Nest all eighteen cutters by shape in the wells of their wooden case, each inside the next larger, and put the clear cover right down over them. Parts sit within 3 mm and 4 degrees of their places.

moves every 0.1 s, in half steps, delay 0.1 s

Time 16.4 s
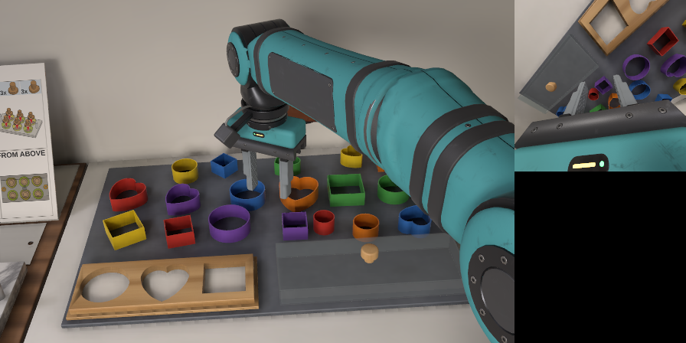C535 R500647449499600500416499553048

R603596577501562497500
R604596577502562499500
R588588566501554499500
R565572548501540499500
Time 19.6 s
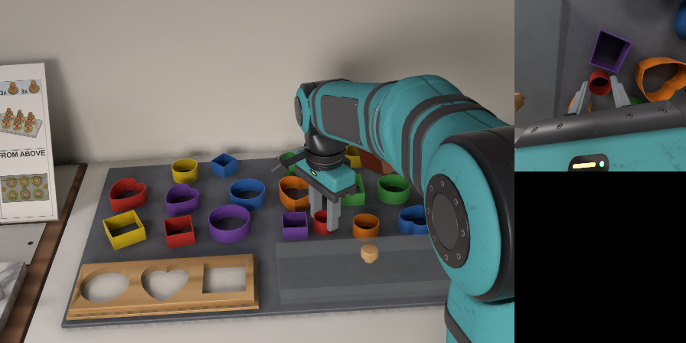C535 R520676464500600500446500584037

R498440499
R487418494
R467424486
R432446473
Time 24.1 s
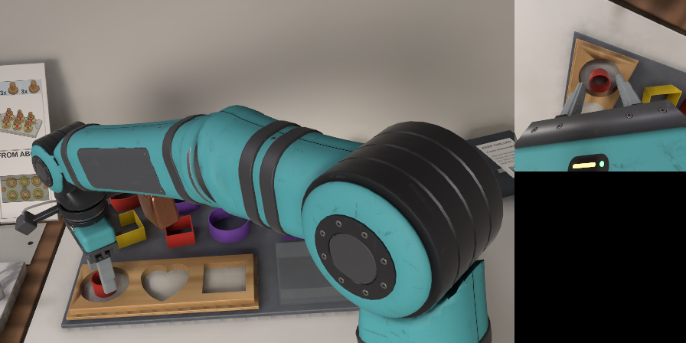C535 R429670430500600500446500584056

R633484534
R656492539
R667494544
R671496544
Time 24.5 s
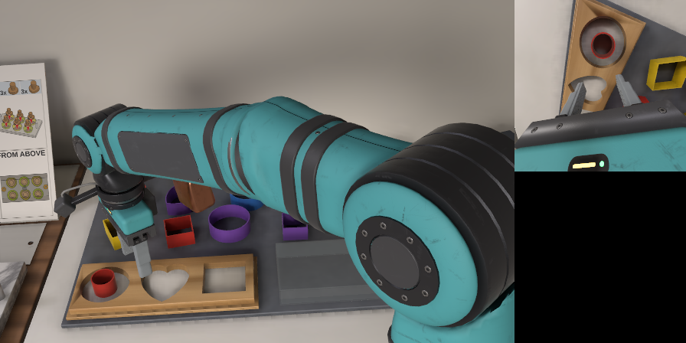C535 R448667435500600500446500584056

R674498544
R674498544
R676498545
R676496545
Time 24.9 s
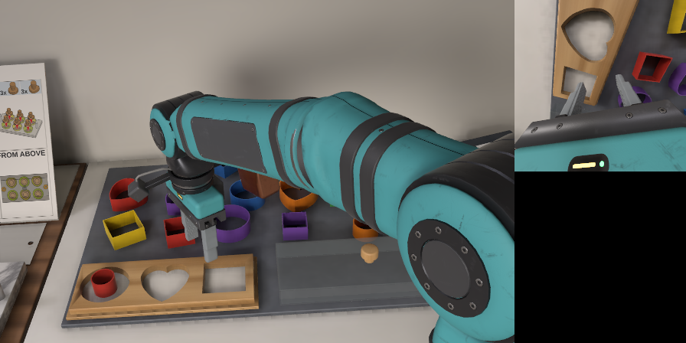C535 R474667442499600499446500584056

R676498545
R674498544
R674498544
R674498544
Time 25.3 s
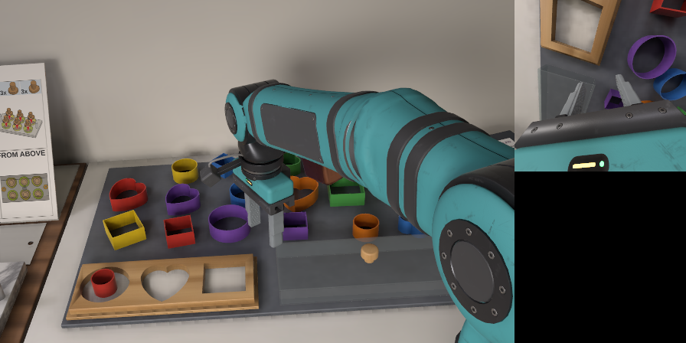C535 R500667449499600499446500584056

R676498545
R665504543501500498500
R651514539
R617518529
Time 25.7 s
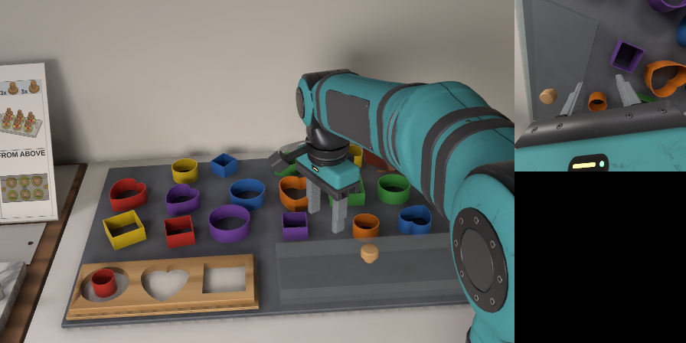C535 R526667456499600500446500584056

R575514517
hold
R513502501
hold
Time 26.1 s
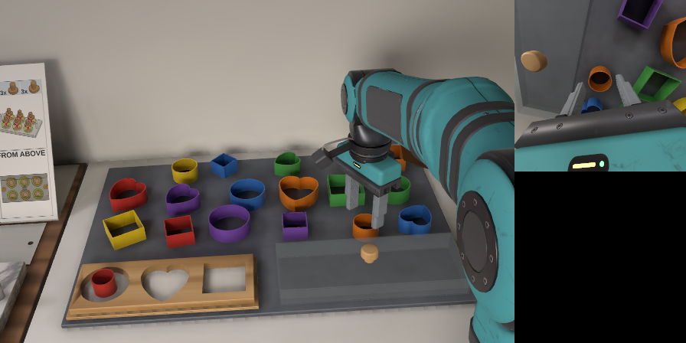C535 R538670459499600500446500584056

hold
hold
R500512500
R500526500
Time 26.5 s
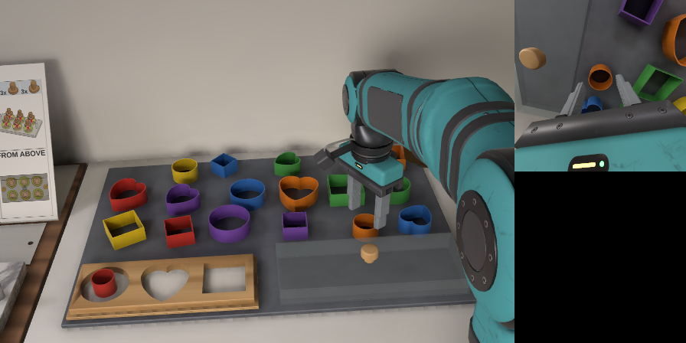C535 R538670459500600500446500584056

R500534500
R501530498
R499518497
R499508497
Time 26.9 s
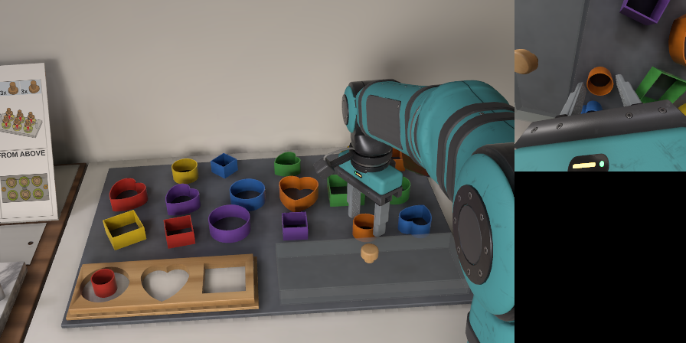C535 R538675459500600500446500584056

hold
hold
hold
R501498498500500500479
hold
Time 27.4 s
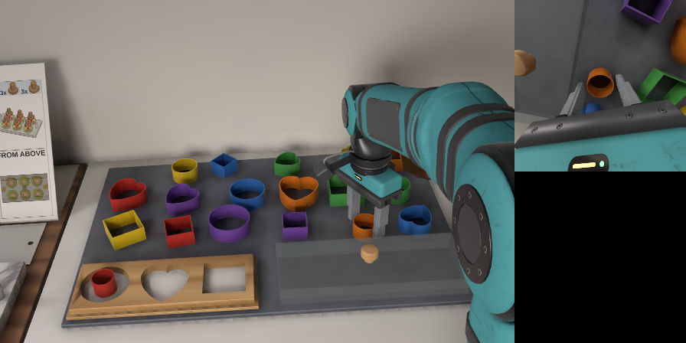C535 R538676459500600500446500584056

hold
hold
R498492499
R498460499
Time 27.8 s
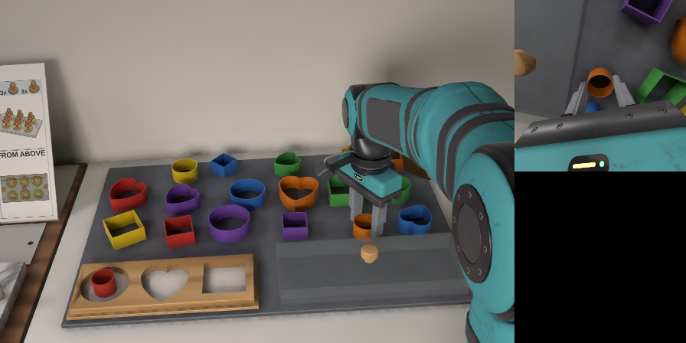C535 R538676459500600500446500584045

R495426497
R477418492
R449432484
R405460474
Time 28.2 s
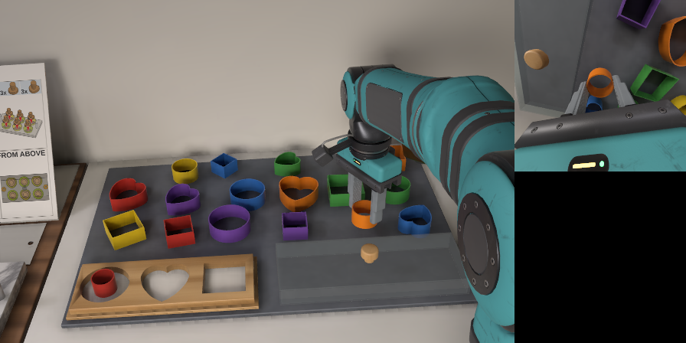C535 R536666459500600500446500584045

R366480464
R340490457
R327496451
R323498450
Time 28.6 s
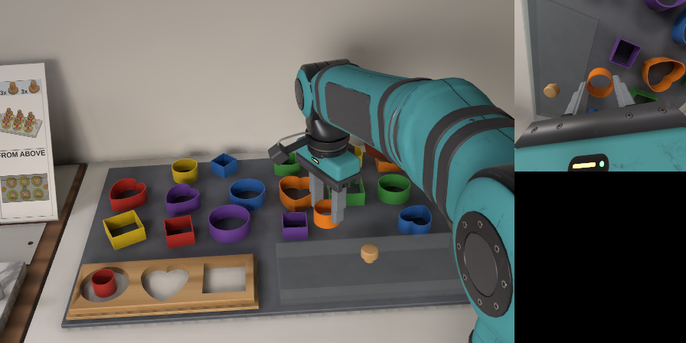C535 R514663453501600500446500584045

R323498450
R323498450
R323498450
R322500448
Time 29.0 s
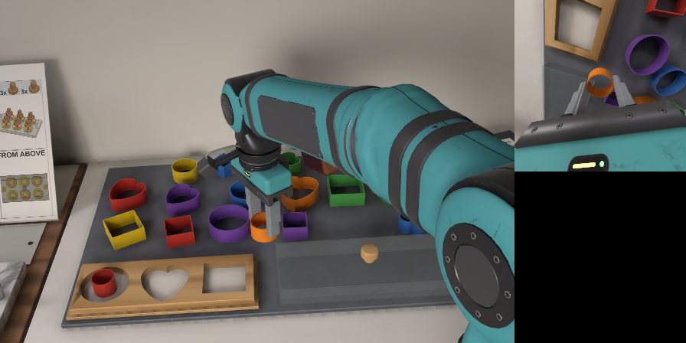C535 R487663446501600500446500584045

R322500448
R321498449
R323500450
R323498450
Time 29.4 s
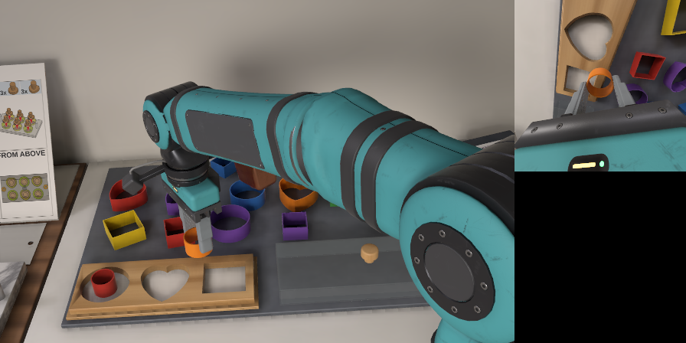C535 R460663438501600500446500584045

R324500451
R338508456
R360516460
R404516472
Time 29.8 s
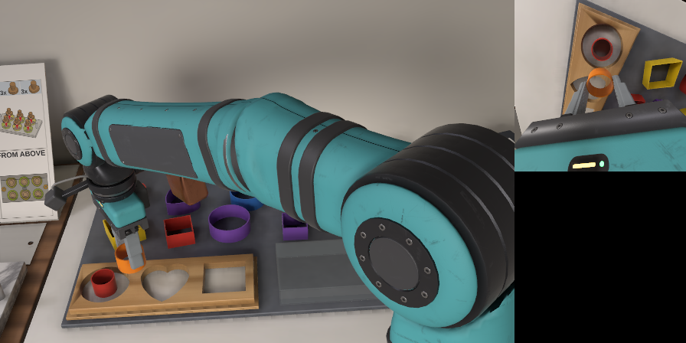C535 R434664432501600500446500584045

hold
hold
hold
hold
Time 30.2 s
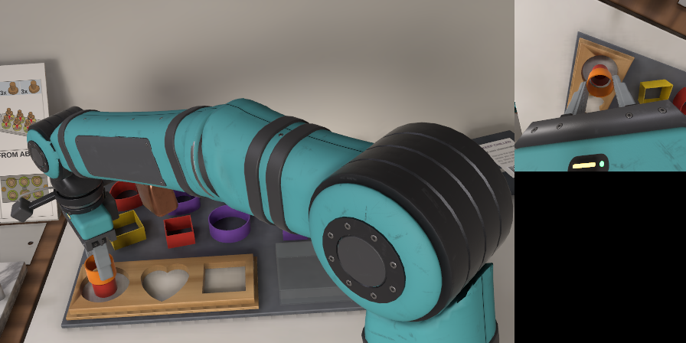C535 R427666430500600500446500584045

hold
R501504498
R502514497
R504530498
R504540498
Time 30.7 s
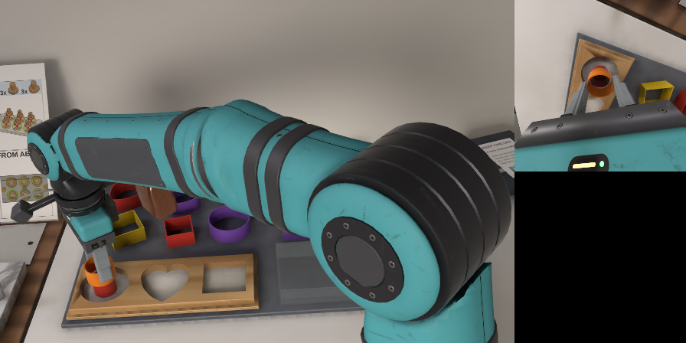C535 R427668430500600500446500584045

R503540499
R503530499
hold
hold
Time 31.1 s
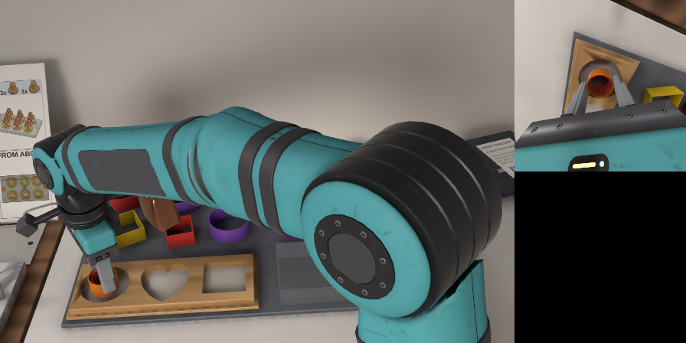C535 R428674430500600500446500584045

R501500498
hold
hold
R501498498502500501519
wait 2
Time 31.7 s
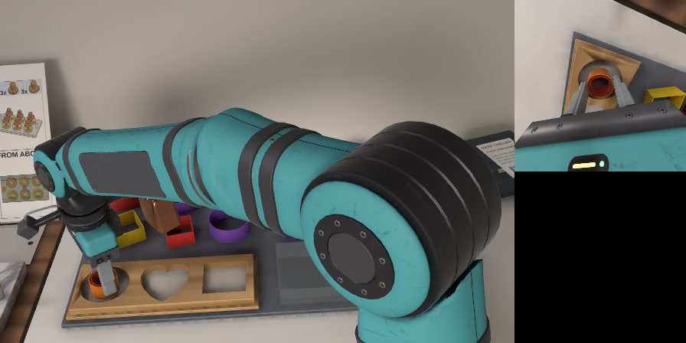C535 R427674430500600500446500584061

R503496499500500500500
R503486499
R503466499
R508454517
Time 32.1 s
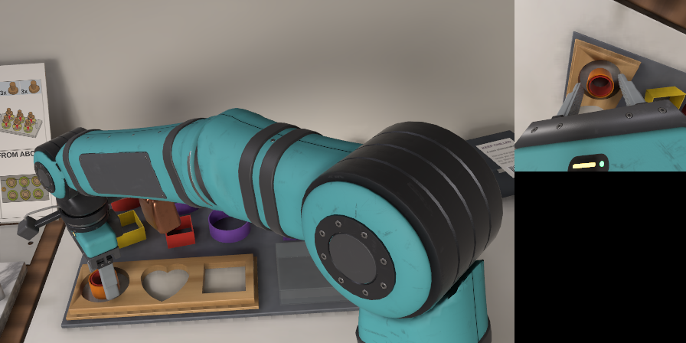C535 R428673430500600500446500584064

R518456550500504500500
R530472591500506500500
R539486627500510500500
R548494649500512500500
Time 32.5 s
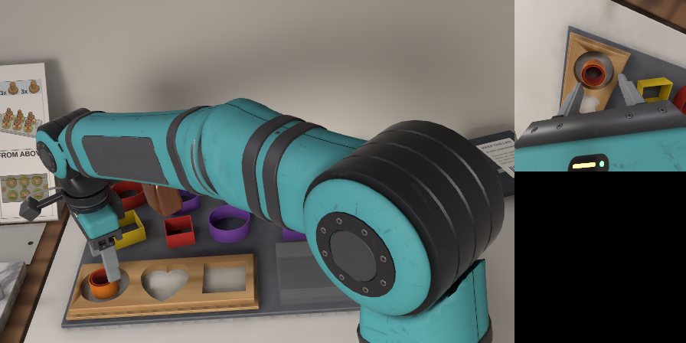C535 R430668438500600500447500585064

R553496659500512500500
R553496661502512501500
R554496664503512499500
R554498664503512499500
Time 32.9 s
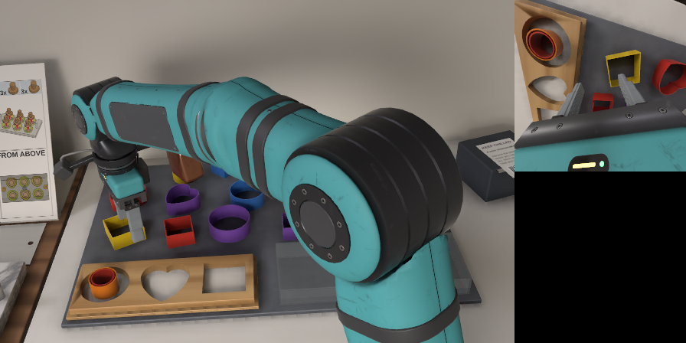C535 R437667462499600500453500588064

R555498665501512498500
R554498664500512500500
R554498664500512500500
R550504656502512501500
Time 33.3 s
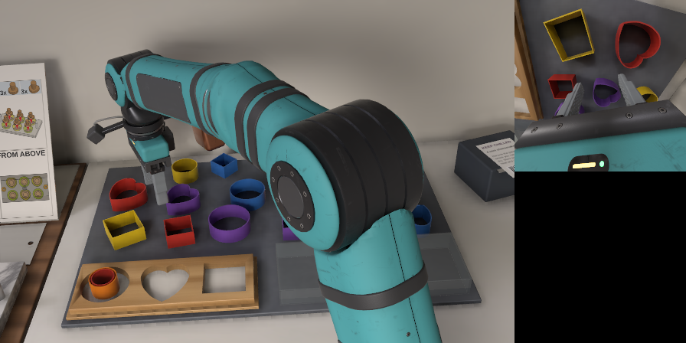C535 R445667487500600500458500591064

R548514642503512499500
R538518610
R524514568
hold
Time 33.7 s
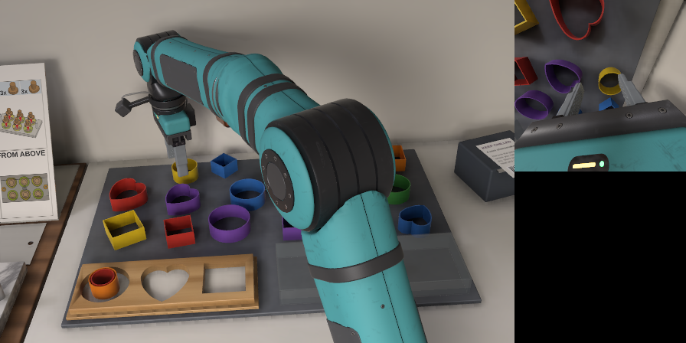C535 R452670509500600500464500593064

hold
hold
hold
hold
hold
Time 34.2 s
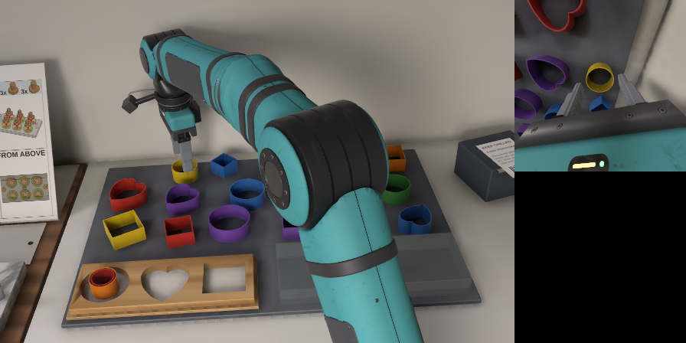C535 R453670511500600501464500593064

hold
R503496497
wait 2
R503510499
R503524499
R503532499
R503528499
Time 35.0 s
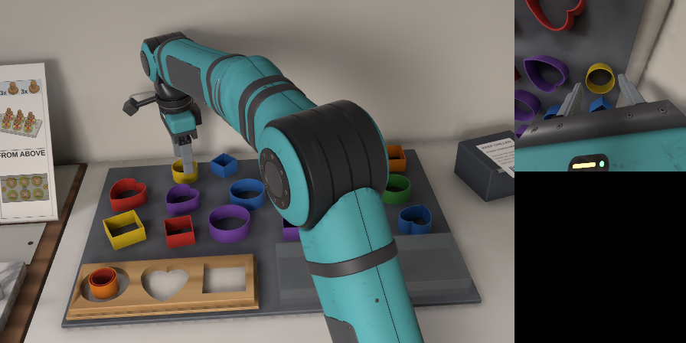C535 R453673511500600500464500593064

R503516499
hold
hold
hold
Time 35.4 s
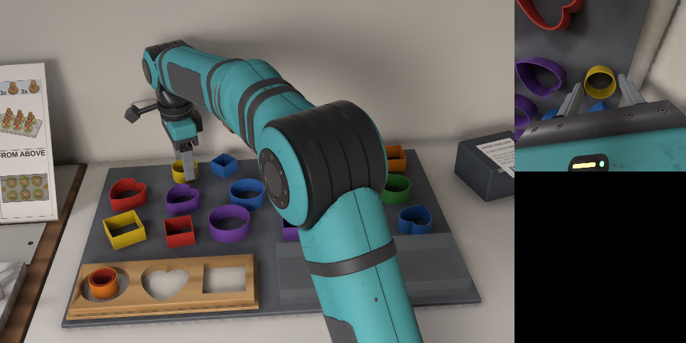C535 R453676511500600501464500593064

hold
R503498499499502502479
hold
hold
R501498498500500500500
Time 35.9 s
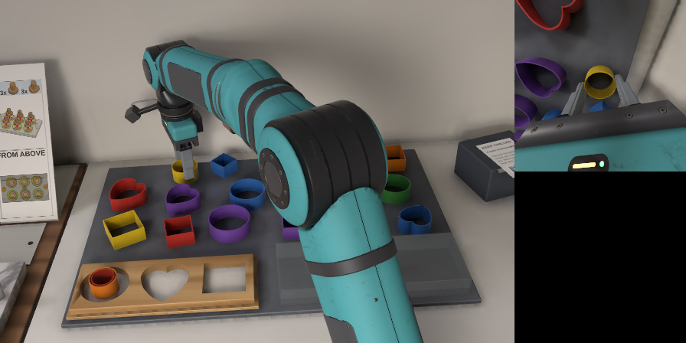C535 R453676511500600500465500594052

R501476498
R501440498
R499418487500494500500
R493420463500488500500
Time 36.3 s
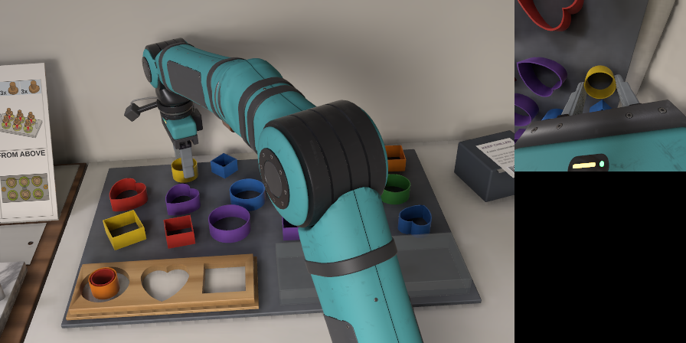C535 R453672511500600500465500594052

R481446426500474500500
R466470387500460500500
R455484354500450500500
R451492336500444500500
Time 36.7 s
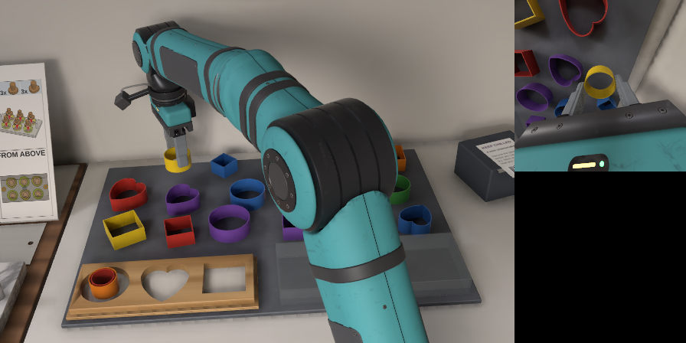C535 R449663500500600500452500588052

R449496328499442502500
R450498328499440502500
R450498328499440502500
R450496328499440501500
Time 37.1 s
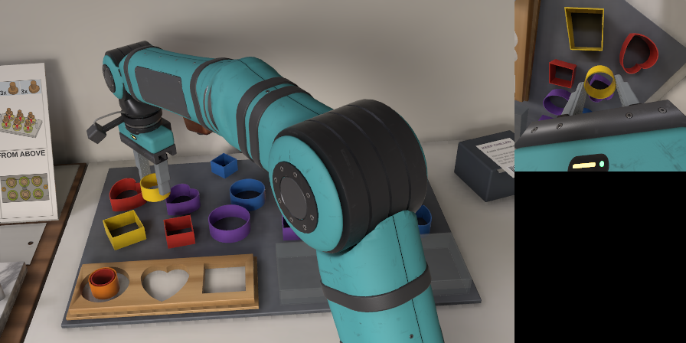C535 R441663474500600500427500569052

R450496326498440501500
R448496325498440501500
R451502333500442500500
R457510349500448500500
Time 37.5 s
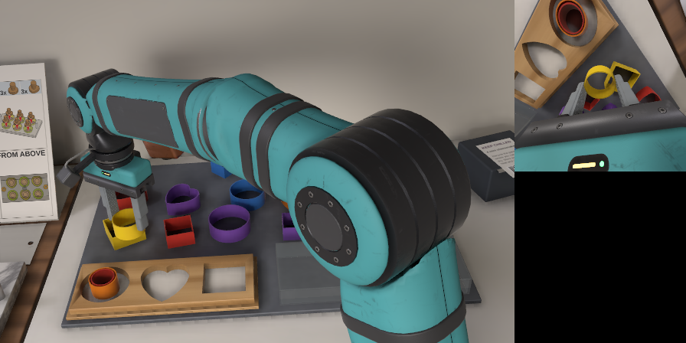C535 R433663448500600500409500542052

R467514384498460501500
R480512427498474501500
hold
hold
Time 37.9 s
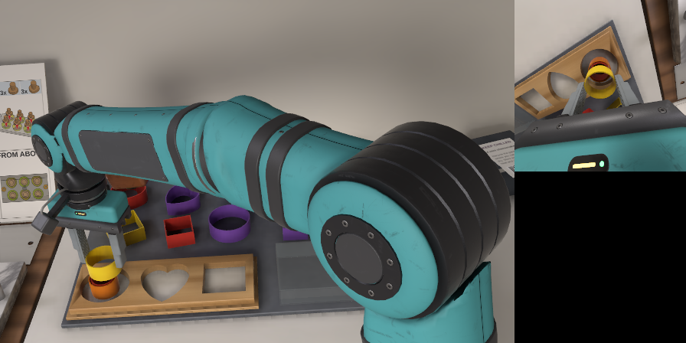C535 R428665431500600500402500522052

R501498496
hold
hold
R502504498
R502514498
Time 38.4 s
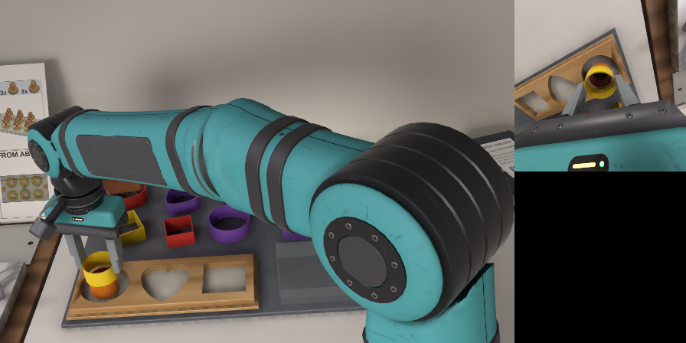C535 R428666430500600500402500521052

R502530498
R502540500
R502540500
R502530500
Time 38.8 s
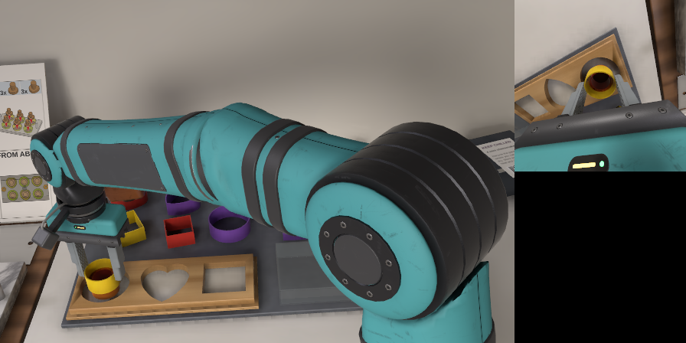C535 R428671430500600500402500521052

hold
hold
hold
R502498500
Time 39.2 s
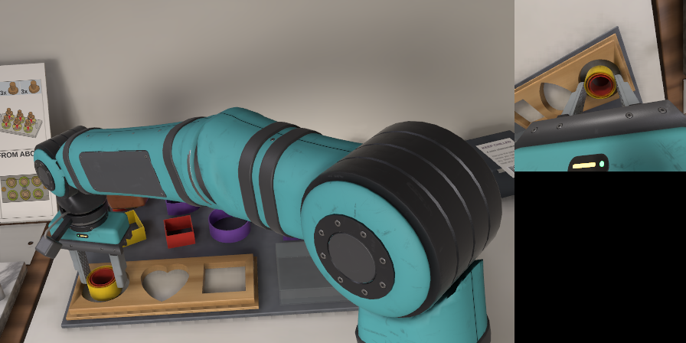C535 R428674430500600500402500521052

hold
hold
R502498498500500500519
hold
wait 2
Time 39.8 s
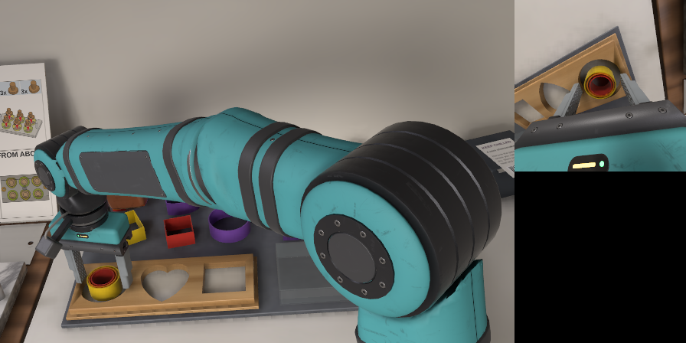C535 R428674430500600500402500521071

R502486500
R502466500
R520456508
R553458520500496502500
R592472538500494502500
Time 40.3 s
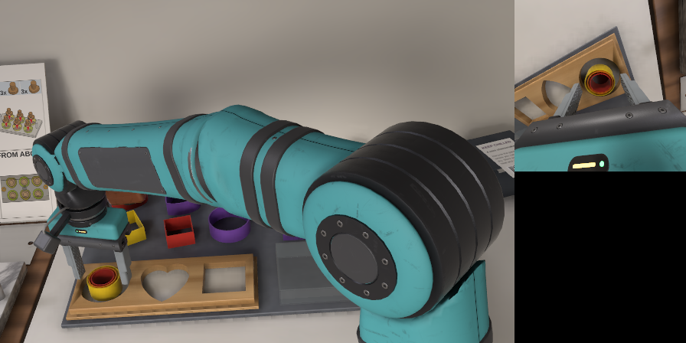C535 R429670430500600500402500521071

R625484554500492500500
R645492564500492500500
R657496567500492500500
R660496568502492500500
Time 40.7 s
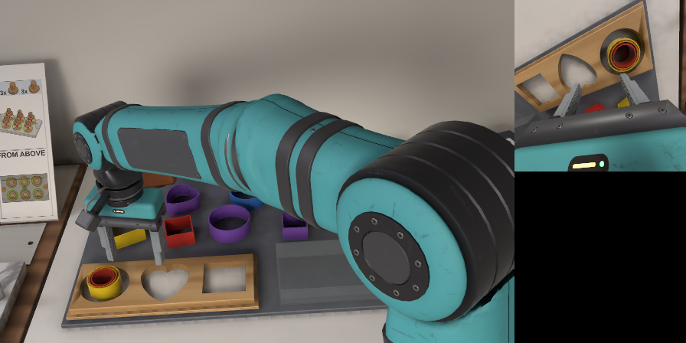C535 R447667438499600499401499517071

R663498569502492498500
R664496571502490498500
R663498570502490498500
R664498570500490498500
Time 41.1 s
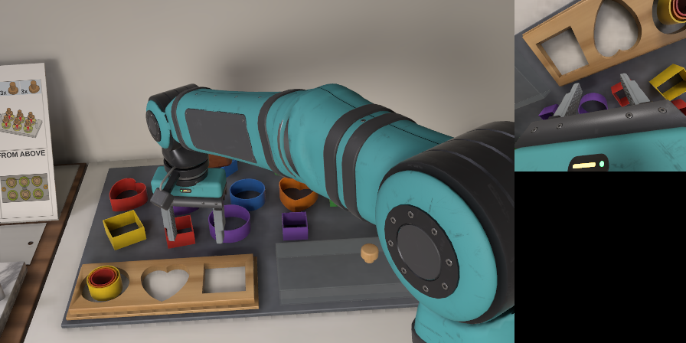C535 R471667449499600500401499512071

R665498570502490500500
R664498570502492500500
R665498570502492498500
R664498570502492498500
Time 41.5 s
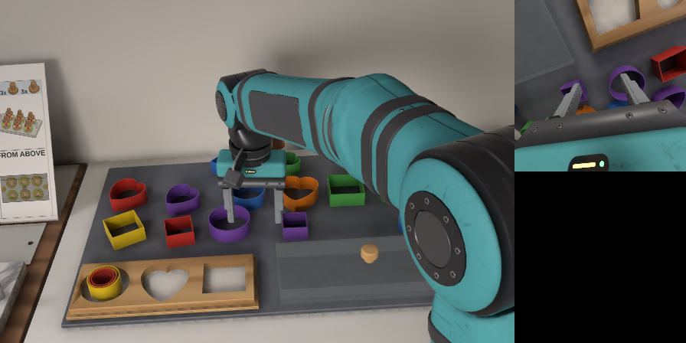C535 R496667460498600500400499507071

R663498572500490498500
R664498571500490498500
R663498571500490498500
R664498570502490498500
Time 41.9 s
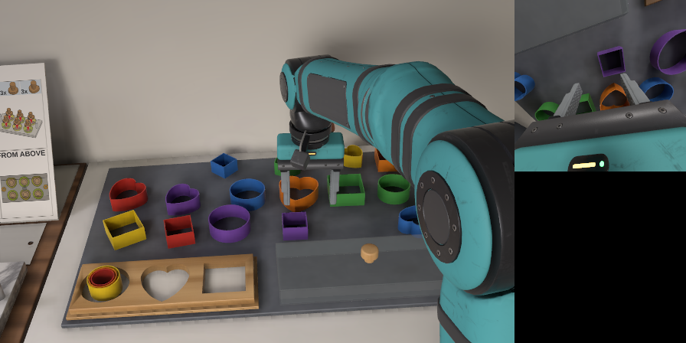C535 R520667471499600499400499502071

R663498570502490498500
R656504566502492498500
R641514560500492498500
R611518547500494498500
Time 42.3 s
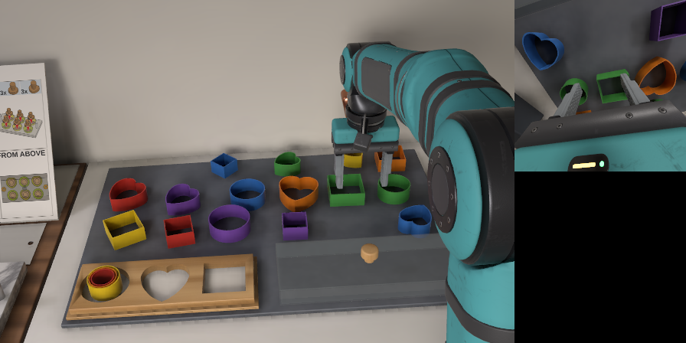C535 R545667482499600500400499497071

R569514528
R533506513
hold
hold
